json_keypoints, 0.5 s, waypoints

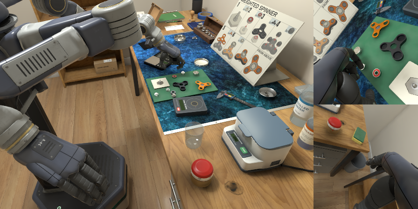R 267 -470 187, 0 0 -100, 94 -34 0, 96, tips 15 -12 123, 21 106 124, 4 106 125, -13 107 122, -28 104 102. L 550 165 43, -1 0 -100, -98 21 1, 30, tips 16 -15 109, 16 -77 109, 6 -44 74, -10 -40 66, -22 -39 60. Base. Camera 429 -732 594, 3 76 -65, 100 -9 -5
{"right": {"points": [267.1, -470.8, 306.6, 212.2, -450.6, 186.8, 321.2, -490.3, 186.4], "thumb": [15.0, -12.0, 123.1], "index": [21.1, 105.7, 124.2], "middle": [4.0, 106.3, 125.3], "ring": [-12.5, 106.7, 121.6], "little": [-28.2, 104.4, 102.2]}, "left": {"points": [550.7, 165.0, 163.4, 525.2, 170.5, 43.6, 574.2, 160.1, 43.2], "thumb": [16.1, -15.4, 108.8], "index": [15.8, -77.4, 109.0], "middle": [6.3, -43.6, 74.2], "ring": [-10.1, -39.9, 66.5], "little": [-21.7, -38.9, 60.0]}, "base": [0.0, 0.0, 0.000]}

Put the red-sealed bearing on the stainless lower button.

{"right": {"points": [266.9, -470.8, 306.8, 212.1, -450.7, 187.0, 321.1, -490.4, 186.6]}, "left": {"points": [561.1, 146.0, 153.6, 542.2, 151.1, 33.6, 579.9, 141.1, 33.6], "thumb": [17.2, -23.1, 106.1], "index": [17.3, -69.7, 107.6], "middle": [6.3, -43.6, 75.0], "ring": [-10.1, -39.9, 65.5], "little": [-20.7, -38.9, 60.0]}, "base": [-0.1, 0.2, 0.000]}
